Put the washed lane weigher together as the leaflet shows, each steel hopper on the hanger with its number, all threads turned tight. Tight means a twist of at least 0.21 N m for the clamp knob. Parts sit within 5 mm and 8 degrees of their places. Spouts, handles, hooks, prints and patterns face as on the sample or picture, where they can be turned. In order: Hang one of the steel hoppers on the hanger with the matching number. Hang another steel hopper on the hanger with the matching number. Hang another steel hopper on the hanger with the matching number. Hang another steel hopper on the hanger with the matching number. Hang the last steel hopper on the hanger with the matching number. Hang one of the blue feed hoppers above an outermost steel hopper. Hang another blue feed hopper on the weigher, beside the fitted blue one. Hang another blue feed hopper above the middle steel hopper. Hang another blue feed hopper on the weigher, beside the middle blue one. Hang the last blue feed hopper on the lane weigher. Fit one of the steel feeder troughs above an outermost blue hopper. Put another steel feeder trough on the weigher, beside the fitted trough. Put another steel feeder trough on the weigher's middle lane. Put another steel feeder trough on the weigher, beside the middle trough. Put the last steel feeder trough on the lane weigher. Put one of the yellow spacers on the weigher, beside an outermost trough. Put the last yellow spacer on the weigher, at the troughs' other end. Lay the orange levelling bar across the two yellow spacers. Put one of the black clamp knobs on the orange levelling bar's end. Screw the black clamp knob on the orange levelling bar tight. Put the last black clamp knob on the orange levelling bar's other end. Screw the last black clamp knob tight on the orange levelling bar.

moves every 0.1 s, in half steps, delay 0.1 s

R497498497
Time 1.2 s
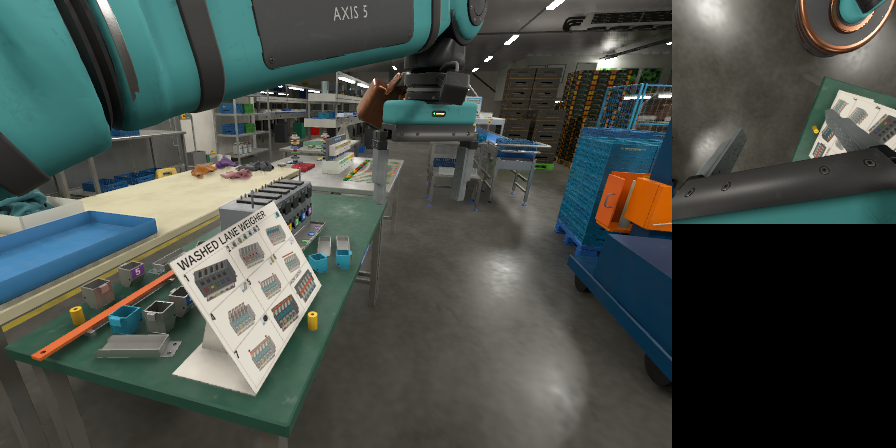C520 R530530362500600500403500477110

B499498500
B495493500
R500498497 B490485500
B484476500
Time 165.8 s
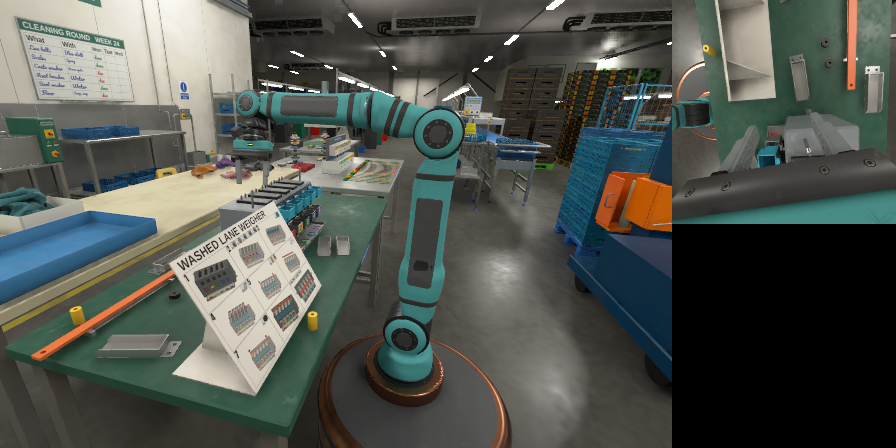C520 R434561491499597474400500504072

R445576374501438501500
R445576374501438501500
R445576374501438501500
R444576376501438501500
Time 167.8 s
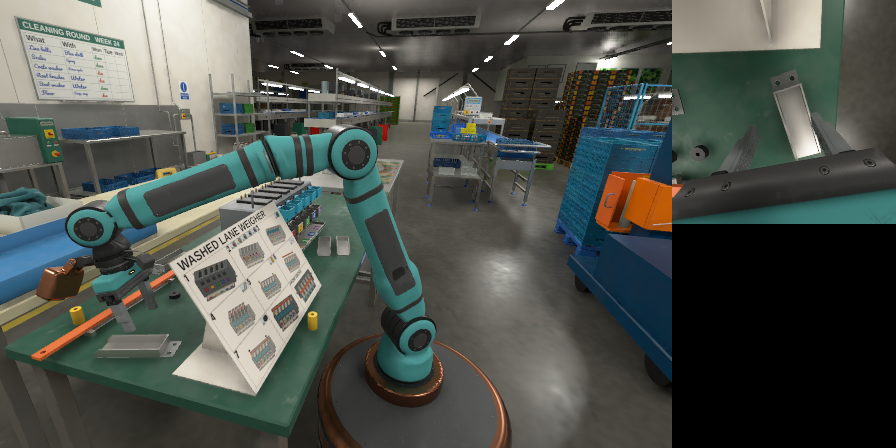C520 R392617401521598500501500400072

hold
hold
hold
hold
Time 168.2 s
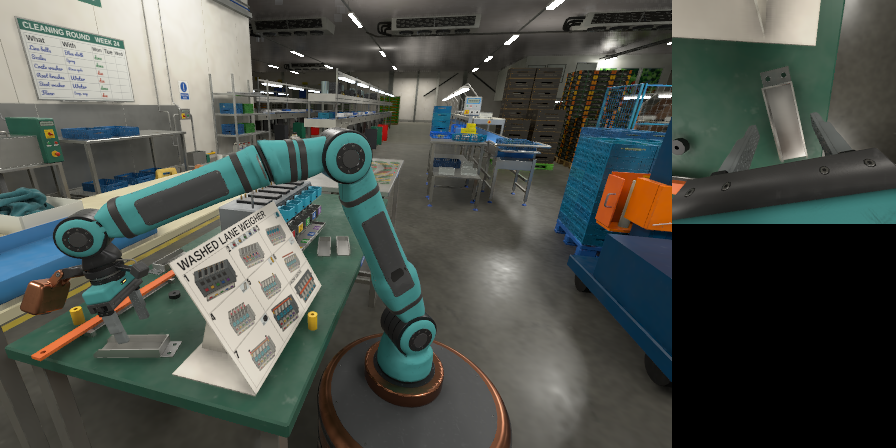C520 R391618399521598500503499400072

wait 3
R501498501
hold
hold
R503508500
R504522499
R504546499
R504564499
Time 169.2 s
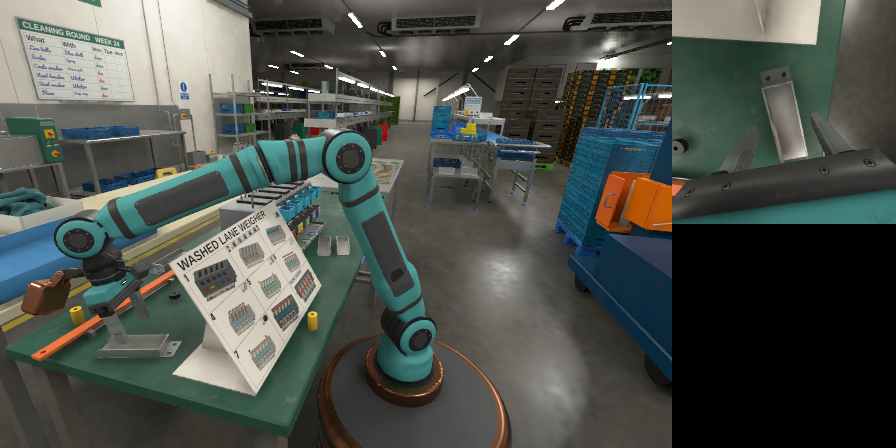C520 R391620400521598500503499400072

R504564499
R503552500
R503530500
R503514500
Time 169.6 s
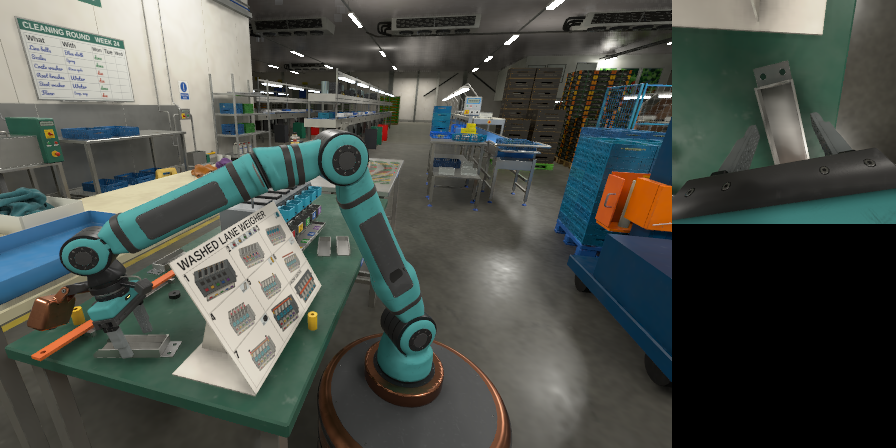C520 R391629400521598500503500400072

hold
R501500499500500500467
hold
hold
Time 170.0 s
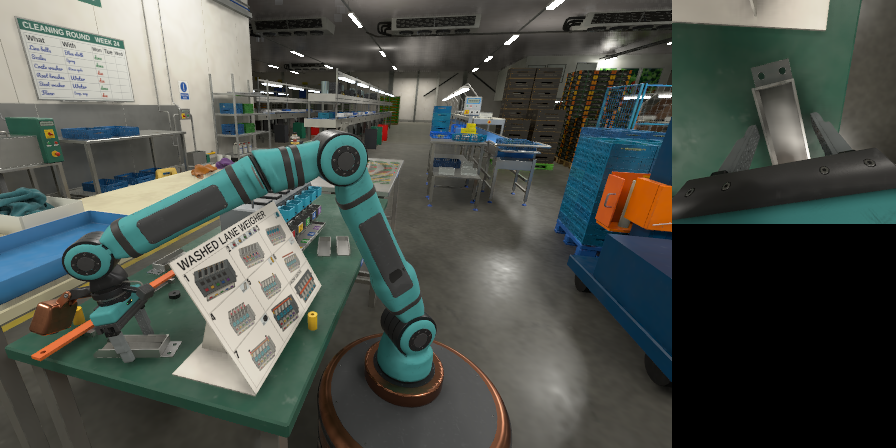C520 R391630400521598500503499400058

hold
R503498500
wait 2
R503484500
R503464503500502500500
R506430513500516500500
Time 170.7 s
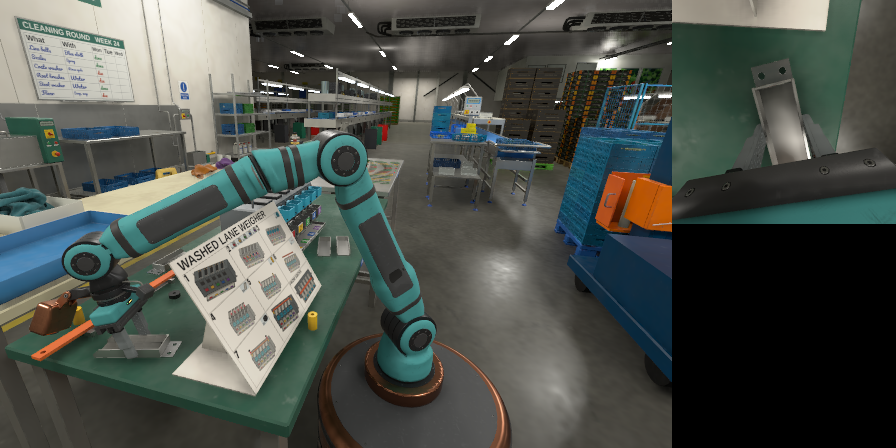C520 R392629400521598500503499400049

R511398527501532501500
R519374545501552501500
R524364556500564500500
R528360564500574500500
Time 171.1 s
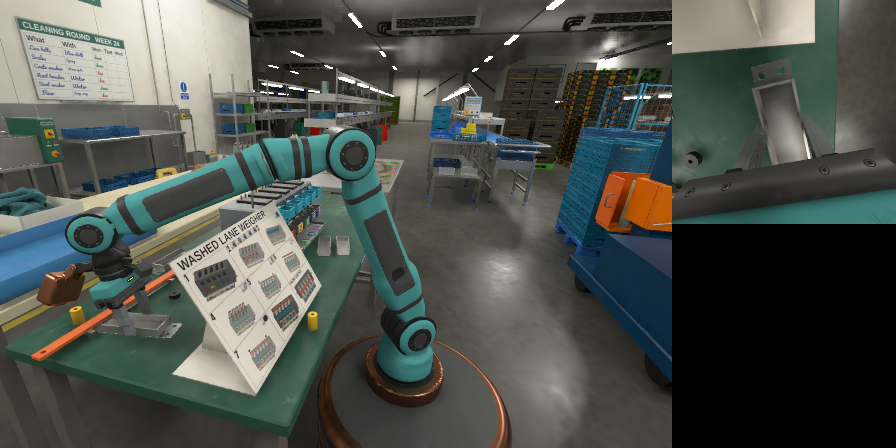C520 R394613405520598496482500402049

R526360568500578500500
R526358568500578500500
R528358569500578500500
R526358568500578500500
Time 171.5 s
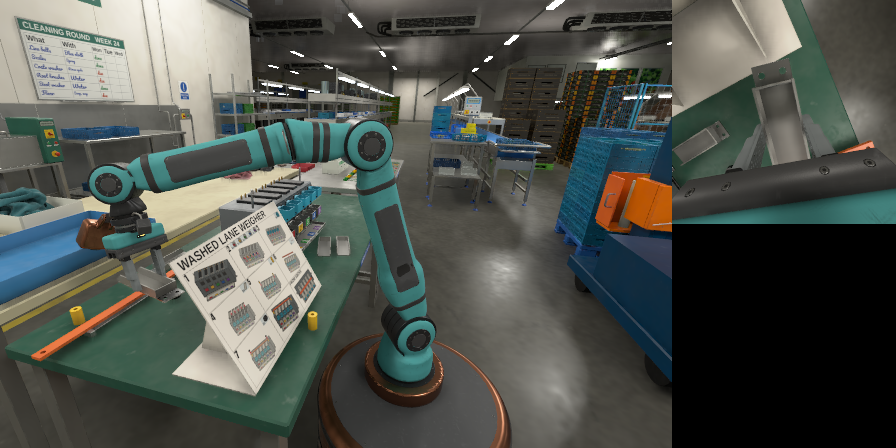C520 R397592415517598488444499417049

R528358569500578500500
R526360571501580499500
R528364575501580499500
R531374582501582499500
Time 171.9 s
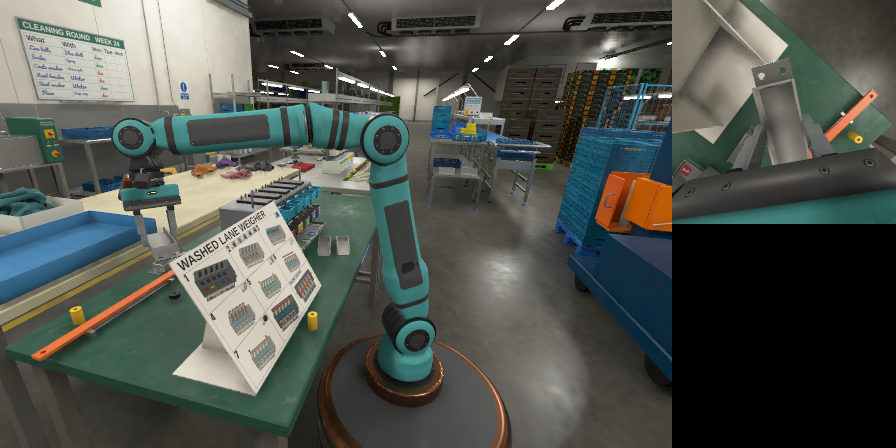C520 R401571426510598482414499448049

R534386591500582500500
R539404605500584500500
R543422615500584500500
R546446628500584500500
